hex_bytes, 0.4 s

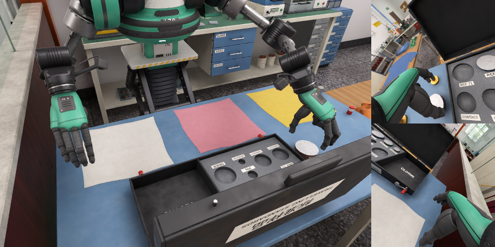R -251 418 453, 1 100 0, 41 0 -91, 96, tips 15 -12 123, 21 106 124, 4 106 125, -13 107 122, -28 104 102. L 356 445 521, 1 100 -1, -71 1 71, 78, tips 15 0 125, 24 -93 125, 6 -93 125, -10 -40 66, -22 -40 59. Base. Camera 546, 0 61 79, 100 -1 0

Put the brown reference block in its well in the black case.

8008008008008008000008008008008008008008008008008008008008008008005CF8138E98038038121437FF8438008017C08018017B580180080080080F80C811800800800
